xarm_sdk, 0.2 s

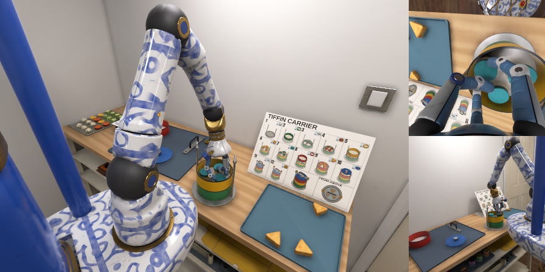R 394 47 126, -5 -29 -96, 17 94 -29, 40, tips 0 23 116, 27 14 148, -26 15 148. Base. Camera -42 -384 648, 55 68 -50, 78 -63 0
arm.set_servo_cartesian([394.1, 46.9, 125.7, -163.1, 0.3, 169.9])
arm.set_gripper_position(239)
arm.move_thumb(0.0, 23.0, 116.1)
arm.move_index(27.1, 14.2, 147.9)
arm.move_middle(-26.2, 15.1, 147.6)
base.move(0.0, 0.0, 0.0)

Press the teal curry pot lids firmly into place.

arm.set_servo_cartesian([393.3, 49.8, 122.8, -163.1, 0.3, 167.8])
arm.set_gripper_position(149)
arm.move_thumb(0.0, 23.0, 115.7)
arm.move_index(16.8, 12.8, 144.9)
arm.move_middle(-15.5, 13.3, 144.6)
base.move(0.0, 0.2, 0.0)
